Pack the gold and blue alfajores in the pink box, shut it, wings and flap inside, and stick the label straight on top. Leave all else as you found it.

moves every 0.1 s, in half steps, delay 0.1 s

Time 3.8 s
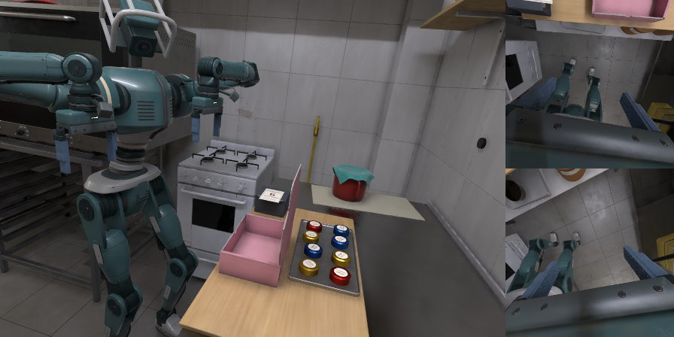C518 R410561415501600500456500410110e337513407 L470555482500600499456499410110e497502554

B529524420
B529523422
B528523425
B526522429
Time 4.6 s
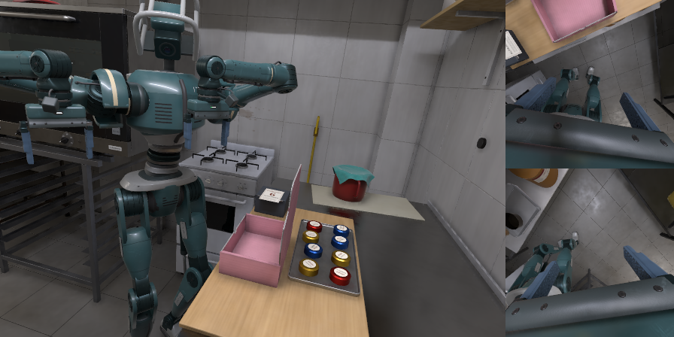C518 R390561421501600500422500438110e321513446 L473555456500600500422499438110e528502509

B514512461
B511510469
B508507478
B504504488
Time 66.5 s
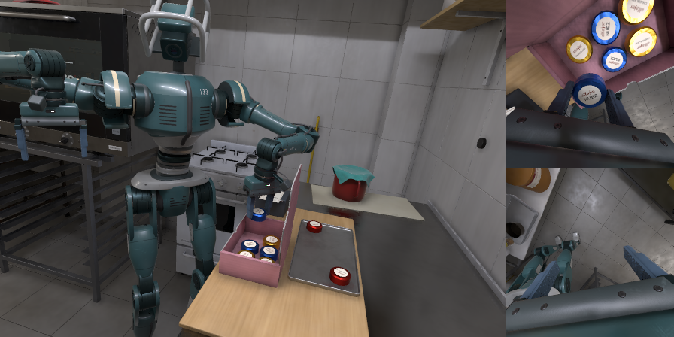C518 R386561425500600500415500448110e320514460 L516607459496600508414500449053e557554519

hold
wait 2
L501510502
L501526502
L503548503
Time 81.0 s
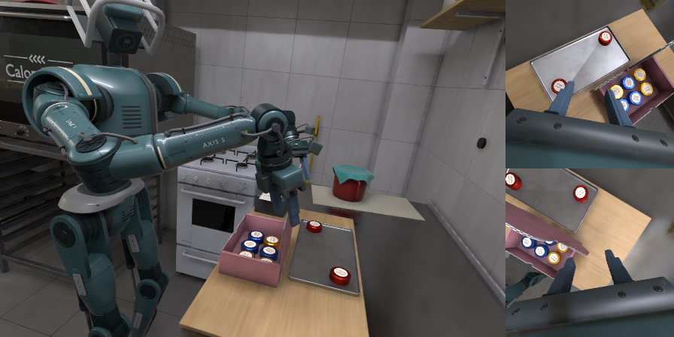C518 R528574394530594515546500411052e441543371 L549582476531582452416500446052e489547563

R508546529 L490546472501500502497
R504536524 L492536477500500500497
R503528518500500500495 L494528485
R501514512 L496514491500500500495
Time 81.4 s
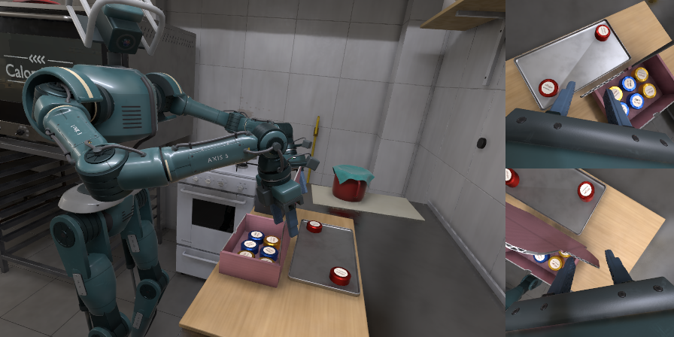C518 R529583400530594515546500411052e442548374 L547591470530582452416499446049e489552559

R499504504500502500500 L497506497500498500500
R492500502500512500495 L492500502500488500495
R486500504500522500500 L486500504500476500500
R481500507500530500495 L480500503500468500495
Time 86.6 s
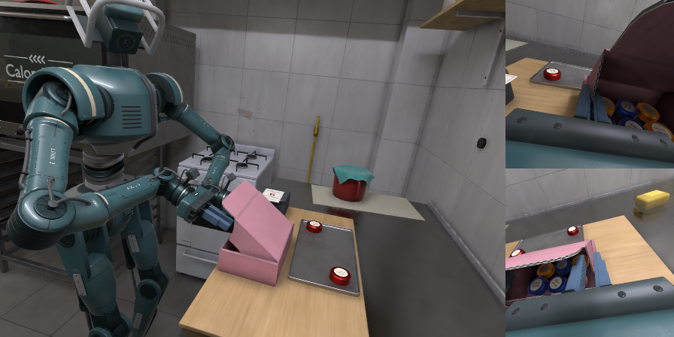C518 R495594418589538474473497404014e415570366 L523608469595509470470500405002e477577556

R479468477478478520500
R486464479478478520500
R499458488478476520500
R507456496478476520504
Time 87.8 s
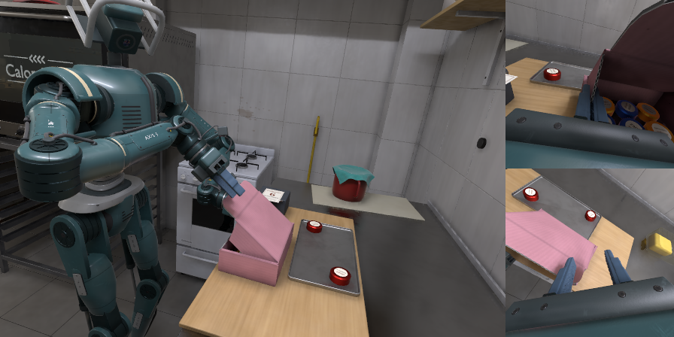C518 R501574424574567492535452419052e426544360 L523608469595508470470501405002e477577556

R518498545478478520500
R518502545478478520500
R516504545478476520500e552476542
R514504546478476520500e552472546
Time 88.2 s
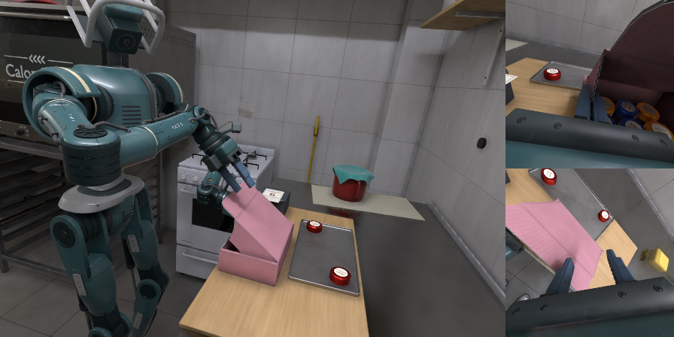C518 R505573434564577492555447436056e439540368 L523608469595508470470501405002e477577556

R516504545478478520500
R516504545480478520500
R516504545480476520500
R518504543478478518500
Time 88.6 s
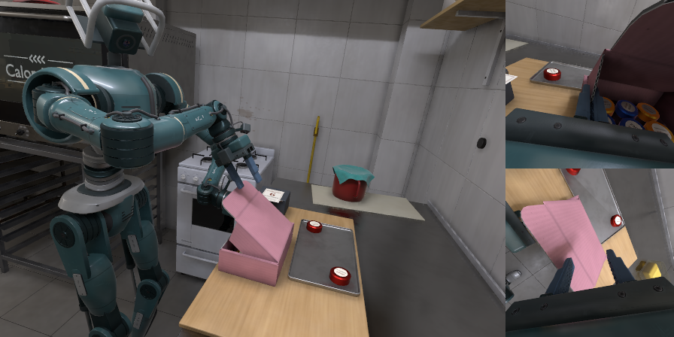C518 R508574444553584490573448455056e449535379 L523608469595508470470500405002e477577556

R517502539481480515500
R512500530485484512500
R507502517492490508500
hold
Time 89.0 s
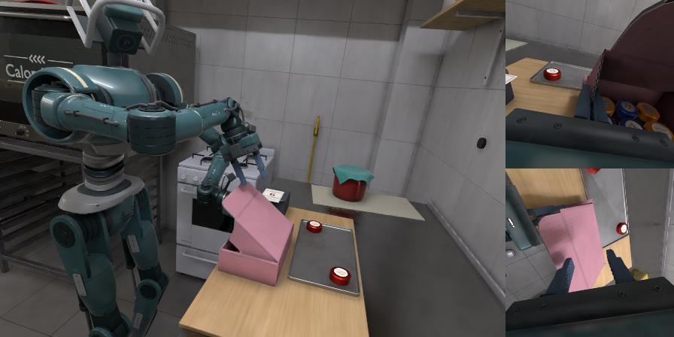C518 R511575451545588485584453473056e457531390 L523608469595509470470500405002e477577556

hold
hold
R493516504
R487530507502502499500
R484534508
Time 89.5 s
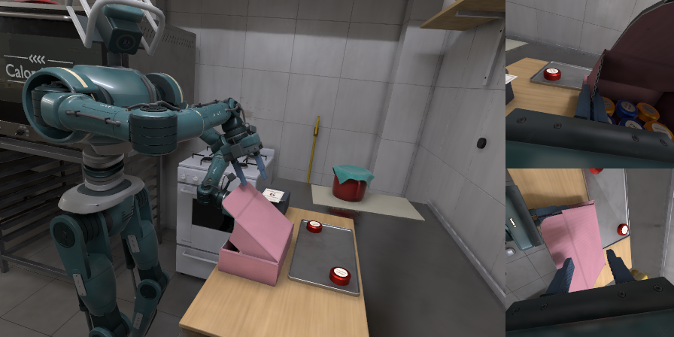C518 R510576452545588485584453474056e457532391 L523608469595509470470500405002e477577556

R485532506
R488536503
R492542502 L501502502
R498548501 L501500502501498502500
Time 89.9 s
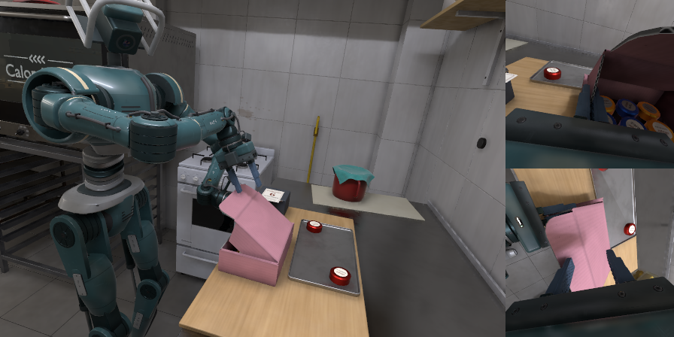C518 R507583453545588486584453473056e457536391 L522609469595509470470501405003e477577556

R504550499
R508548498499500498500
R510542497499500498497e498516501
R515538494e498512501
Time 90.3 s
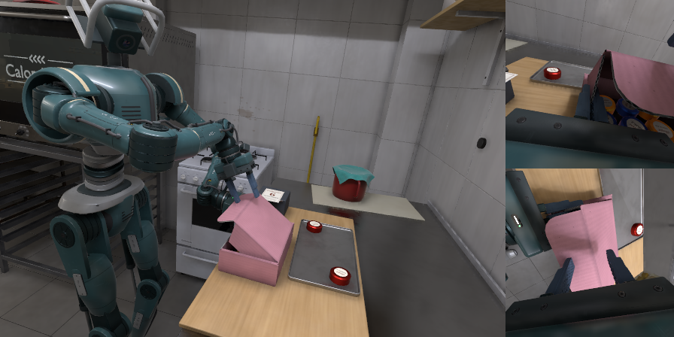C518 R507591453545588486584453473056e456540391 L522609469595508470470501405002e477577556

R521532492500500500495e501508504 L502496499
R523526492500500500496e501508504
R524520489500500500495
R524514489
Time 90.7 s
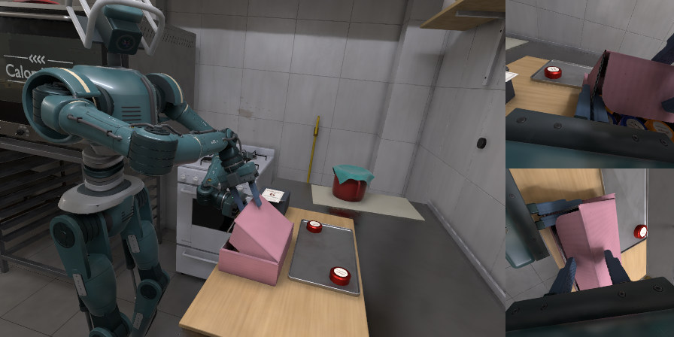C518 R511597452545588486584453473049e456542391 L522609469595510470470501405002e477577556

R524512489498502499495
R521506492
R519506493500500500495
R514504492
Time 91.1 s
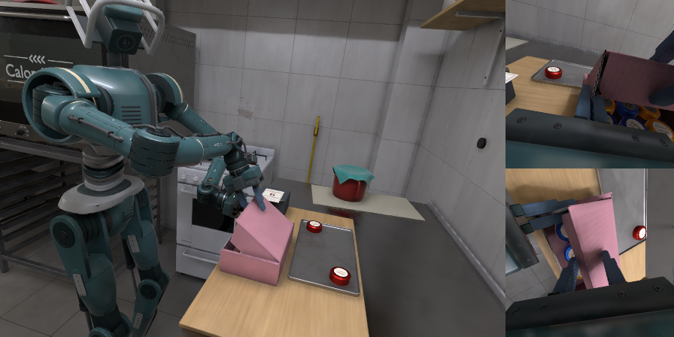C518 R514599451545588486584453473041e457543392 L523609469595510471471501404002e477577556

R511504493499502498496
hold
R503502497500500500508
R498502499500500500500
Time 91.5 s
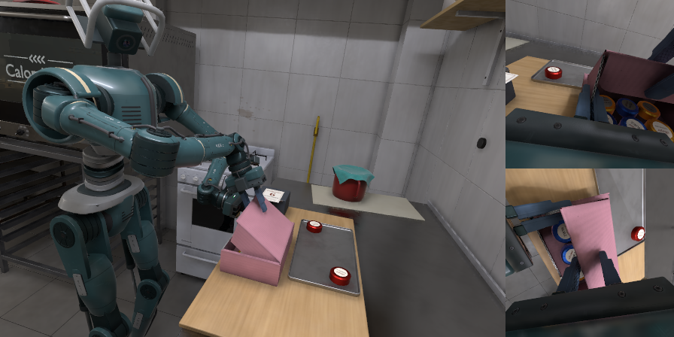C518 R516599451545588486584453473033e457543392 L523609469595510471471501404002e477577556

R492500500500502500508
R488498501
R486496502
R492496500499500498500
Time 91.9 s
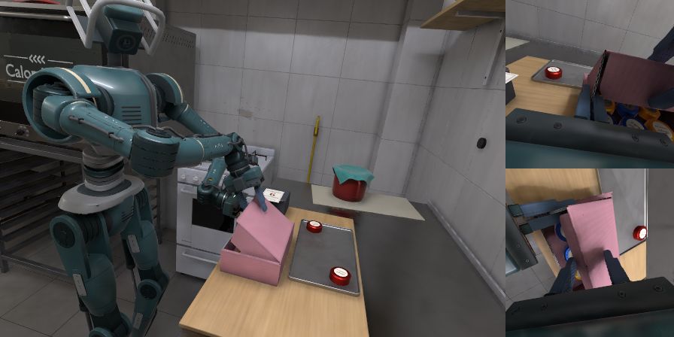C518 R514599451544589486584454472048e457543392 L523609469595510471471501404002e477577556

hold
hold
hold
hold
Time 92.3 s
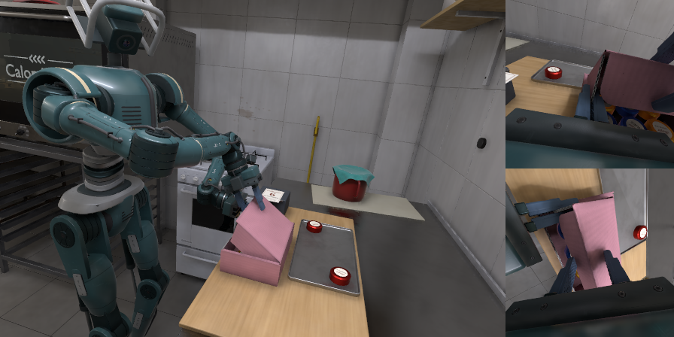C518 R513599451545588486584453473048e456543392 L523609469595510471471501404002e477577556

R502500499 L498500501500500500510
hold
hold
hold
L498500501
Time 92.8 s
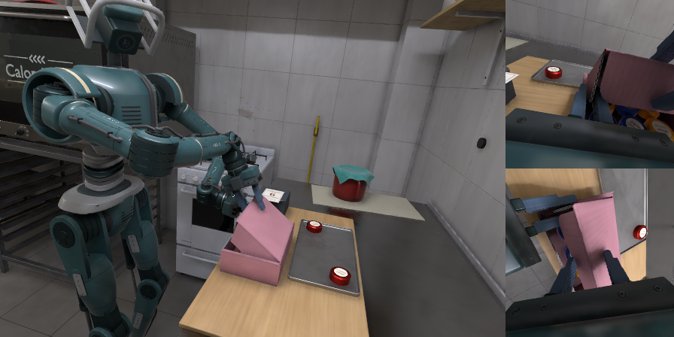C518 R513599451545588486584453473047e456543392 L522609469595510471471501404012e477577556

L486500504
L470498510
L453494517e491502515
R502502499499500498500 L445492521504502501500e493498520
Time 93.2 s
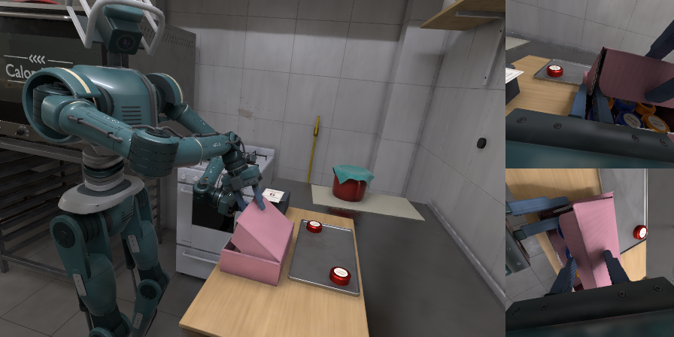C518 R513599451545588486584453473047e456543392 L518609471595510471471501404012e476578557

R502508499498498492500 L462490527514510505500e500482537
R502516499497496488500 L483486531523516508500e510460553
R501524502496498491500 L501482535527520509500
R500528500499500496504 L505482536527520509500
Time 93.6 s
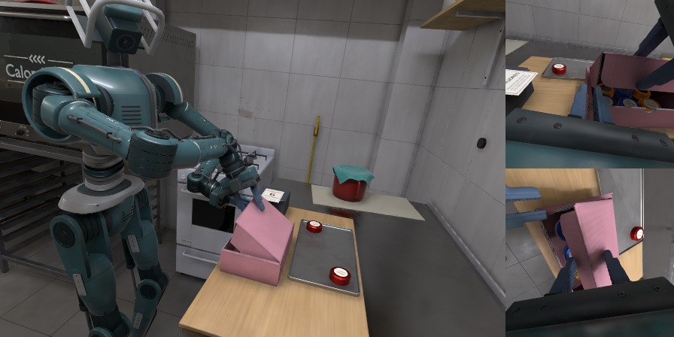C518 R513600451550585485581448475048e456544391 L511606477592519465462511408012e476574565

R498530501499500498500 L507482535527520509500
R498530501 L507482535528520511500
R500528500503500510500 L507484535528520511500
R500522500507500519500 L510484537527520509503
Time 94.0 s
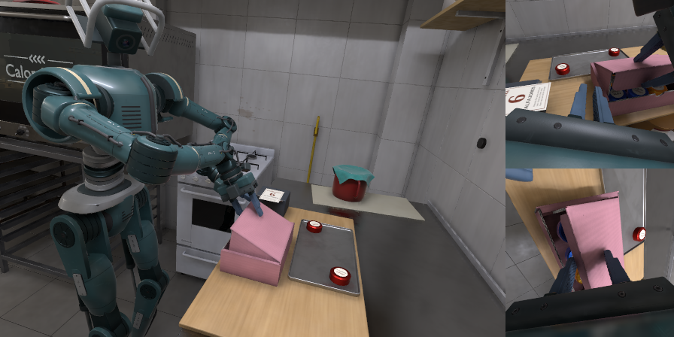C518 R512605452551584484581446475048e456547392 L512602485584534457448526419012e477561578

R498518499508500529500 L510482537527520509500
R494514500509500535503 L510482537528520511495
R492512502511500534500 L508482537530520511500e485434537
R492512502510500530504 L510482537529520509500e484436533
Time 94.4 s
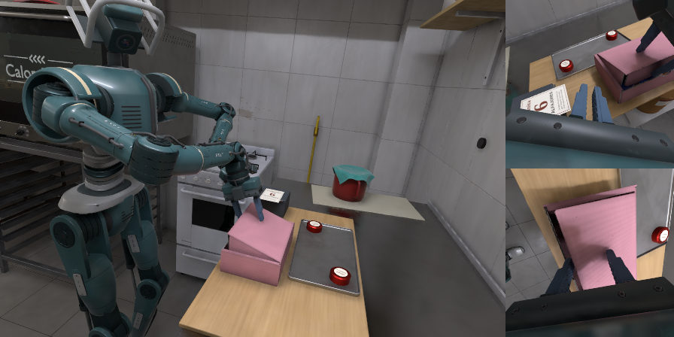C518 R512608452533594490590466473056e456547393 L514598493573549453434537435010e474547589

R492510502507500527500 L510484537527520509500
R492510500507500527500 L510484539528520511500
R492512500507500527500 L510482539528520511500
R492510500507502525500 L512482538527520509503
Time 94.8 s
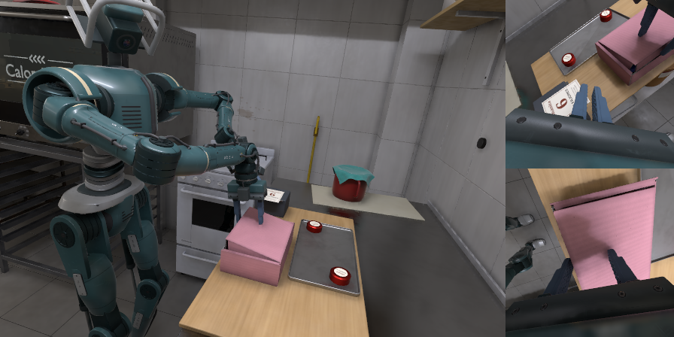C518 R510609452514599496595485471060e457548395 L516594501562564455422544455010e469535595

R494510502506502523500 L510482539527520509503
R494512502506500521503 L510482539530518511503
R494514502507500519500 L512482538530520511494
R496514501507500519500 L512484538528520511500
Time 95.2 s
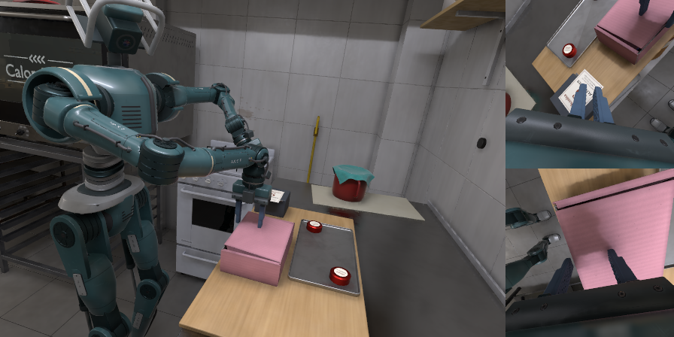C518 R509611453498600501596502471063e458549398 L518590510551577462414545476008e466526598

R498510501504500515500 L514482538527520509500
R498508501503500512500 L516482537529520509500e504472493
R498506501502500508500 L518482537530520511500e509470487
L520482536528520511500
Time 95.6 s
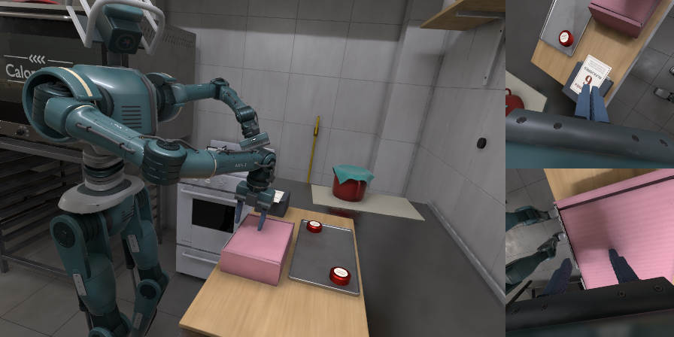C518 R509612453489599504595511471063e459550401 L521586518540588473409541499003e465521598

L524482535527520509500
L525482533527520509500
L522484527525518508500
L519488524520514507500
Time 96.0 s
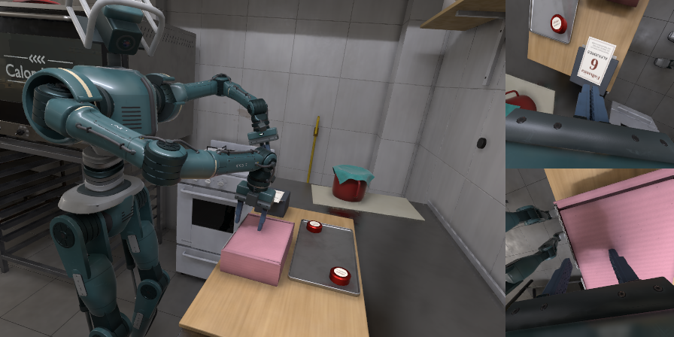C518 R509612453489599504595512471063e459551402 L526582526529595486407532520003e468516595

L510492516514508505500
L503498505504504501500
hold
hold
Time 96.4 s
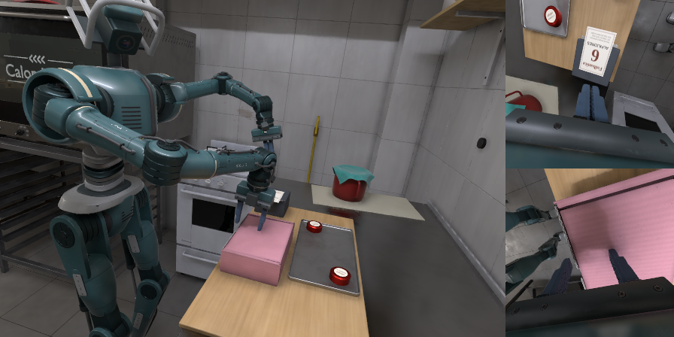C518 R509612453489599504595512471063e459551402 L528581528526596492408527528003e470514593

hold
hold
L502502499
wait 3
R498494501501498502500e499492498
R499482502502496499500e500484494
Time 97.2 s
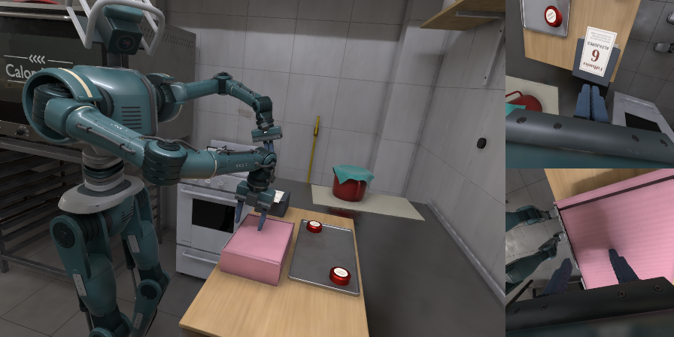C518 R509612453489599504595512471063e459551402 L528581528526596492408528528003e470514593

R504474509506488490500
R510474516509478481500
R514478523513474478500
R515482527513474478500
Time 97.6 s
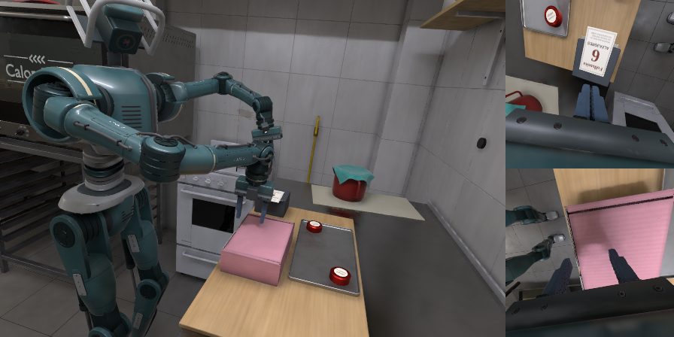C518 R511607455498600508598504482063e459548399 L528581528526596492408528528003e470514593

R514486529513474478500
R514488529513476478500
R514488529512476476500
R514490531512474476500
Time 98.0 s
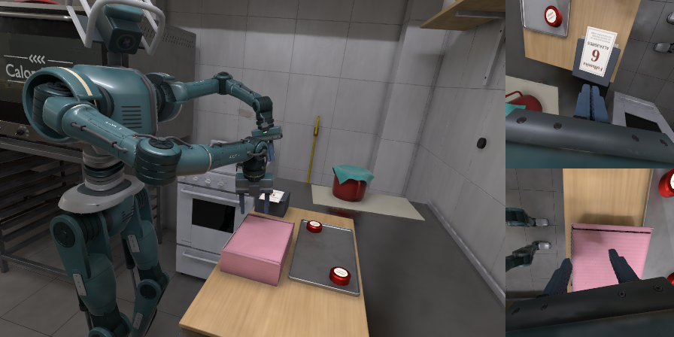C518 R514603461512598518599487501063e457548396 L528581528526596492408528528003e470514593

R515492533511474479500
R515492533511476479497
R515492533512476476500
R514496531512474476495
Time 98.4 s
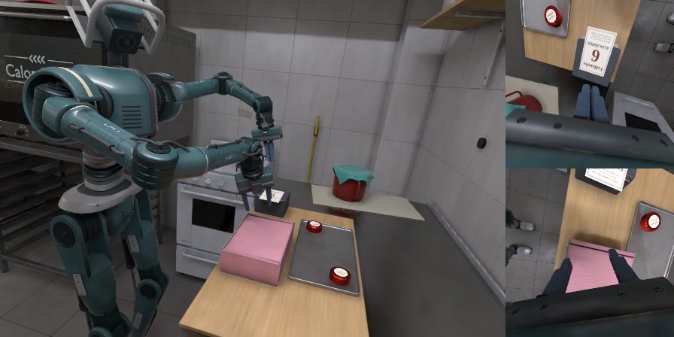C518 R517601468524592530594470518060e456550395 L528581528526596492408528528003e470514593

R514498531513474478500
R513496534513474478497
R513498534513474478500
R513500534512476476500
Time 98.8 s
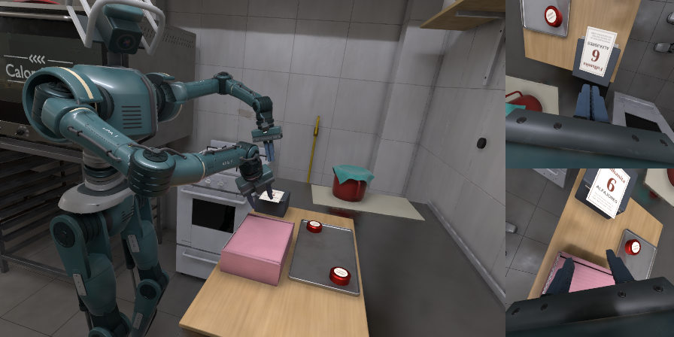C518 R520601475532584544582452531055e454554394 L528581528526596492408528528003e470514593

R511502532512476476500
R511504532512474476500
R513504532513474478500
R511506532513474478500
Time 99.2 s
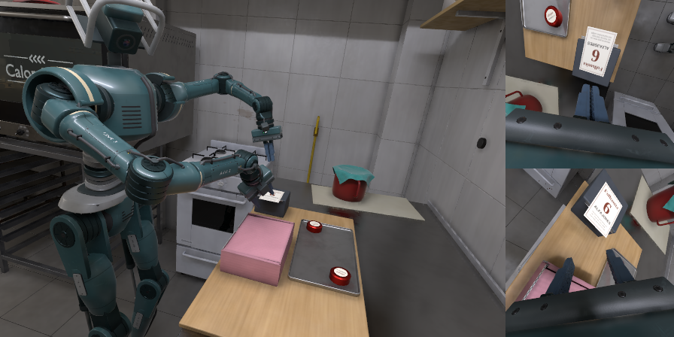C518 R523601482537573558565435540055e453559395 L528581528526596492408528528003e470514593

R508508531511474479500
R508506531510474477500
R508506531512474476500
R508506531513476478500
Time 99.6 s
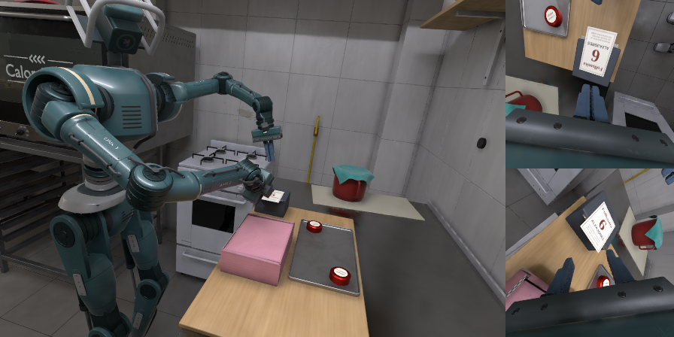C518 R525602489535561571544422545055e452564398 L528581528526596492408528528003e470514593

R510506530512476476500
R508508531512474476500
R505510528511476479500
R504506522508480481500
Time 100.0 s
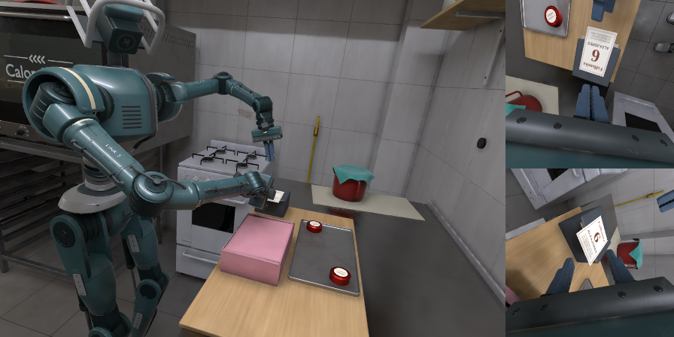C518 R527604496530548582522412543055e450571405 L528581528526596492408528528003e470514593

R503504512505488488500
hold
hold
hold
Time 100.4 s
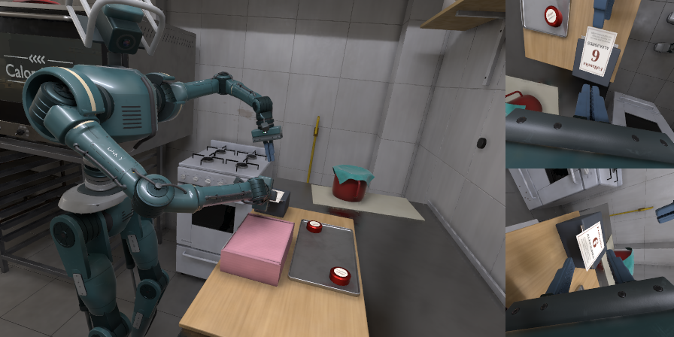C518 R527605498527543586513410541055e450575410 L528581528526596492408528528003e470514593

hold
R506504513498500501496
R509510525498500501494
R510512530
R511512526500498500490
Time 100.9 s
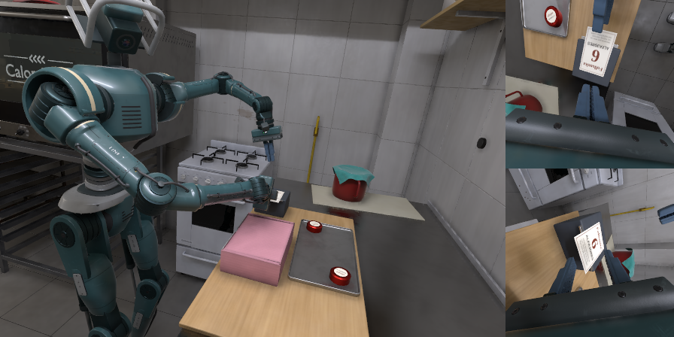C518 R528606501527544586513410542049e451574413 L528581528526596492408528528003e470514593

hold
R501500502500500500487
hold
R499500496
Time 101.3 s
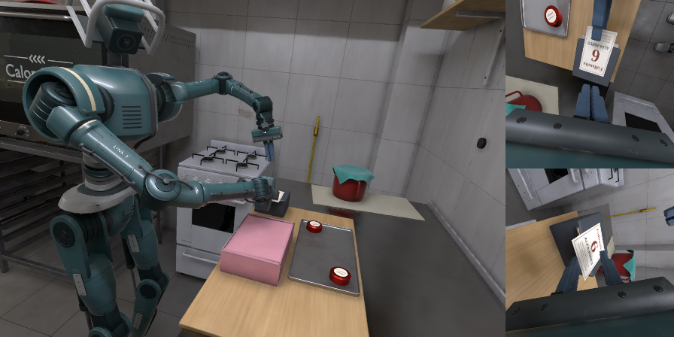C518 R530607504527544586513410542030e452574418 L528581528526596492408528528003e470514593

hold
R500500500500500500487
R500498500
hold
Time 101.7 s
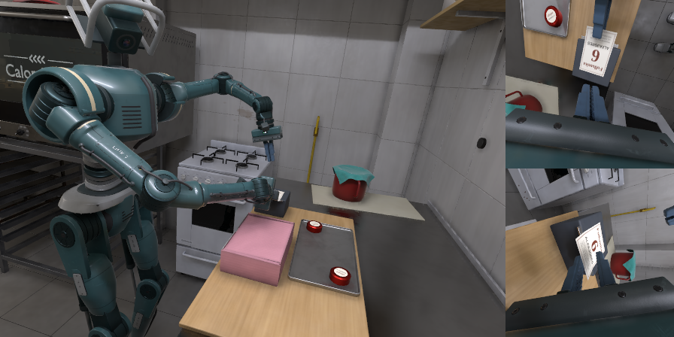C518 R530607504527544586513410542018e451574417 L528581528526596492408528528003e470514593

hold
R500500500500500500486
hold
hold
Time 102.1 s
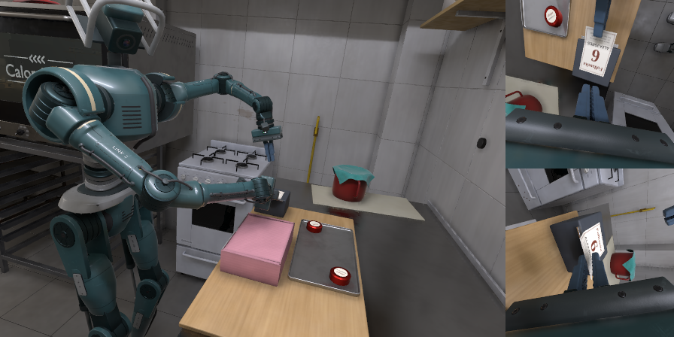C518 R530607504527544586513410542005e451574417 L528581528526596492408528528003e470514593

hold
R500498500
R500484500e505490488
R499470498e508484481
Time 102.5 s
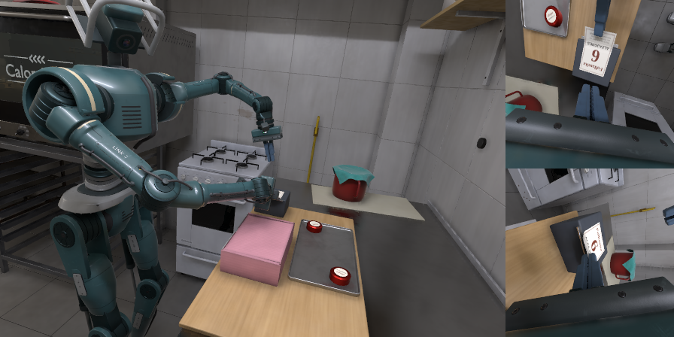C518 R530607504527544586513410542000e451574417 L528581528526596492408528528003e470514593

R500460494496506499500e511476470
R499458488490512501500
R496466478484520502500
R495478466482528503500
